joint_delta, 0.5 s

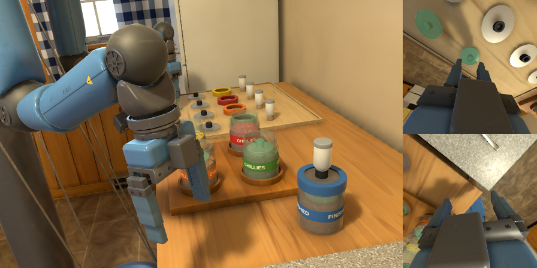R joints 36 -2 116 0 -106 0, 371 -430 125, 11 -8 -99, -60 -80 0, 94. L joints 35 -11 115 0 -104 0, 315 377 69, 0 0 -100, 57 -82 0, 38. Torso joints 829. Base. Camera 416 -826 410, -1 92 -39, 99 -4 -10

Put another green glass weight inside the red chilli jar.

L498501475500524502500 B500500500
